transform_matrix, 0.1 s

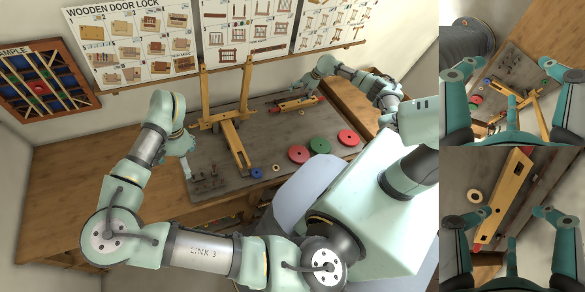R 516 -604 927, 30 -1 -96, 87 -41 28, 78, tips 0 -47 146, 41 24 146, -40 23 146. L 473 227 1169, 0 0 -100, 71 70 0, 100, tips 0 58 147, 50 -29 147, -50 -29 147. Base. Camera 133 383 1780, 40 -39 -83, -68 -73 2
right matrix: 0.391 0.872 0.295 0.516 0.914 -0.405 -0.014 -0.604 0.107 0.275 -0.955 0.927; gripper: 0.078; thumb: 0.000 -0.047 0.146; index: 0.041 0.024 0.146; middle: -0.040 0.023 0.146
left matrix: -0.705 0.709 -0.003 0.473 0.709 0.705 0.004 0.227 0.004 0.001 -1.000 1.169; gripper: 0.100; thumb: 0.000 0.058 0.147; index: 0.050 -0.029 0.147; middle: -0.050 -0.029 0.147
base: 0.000 0.000 0.000

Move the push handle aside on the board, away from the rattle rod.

right matrix: 0.412 0.890 0.197 0.509 0.911 -0.403 -0.083 -0.591 0.005 0.214 -0.977 0.909; middle: -0.040 0.023 0.147
left matrix: -0.705 0.709 -0.003 0.473 0.709 0.705 0.002 0.227 0.004 0.000 -1.000 1.169; thumb: 0.000 0.059 0.147; middle: -0.051 -0.029 0.147
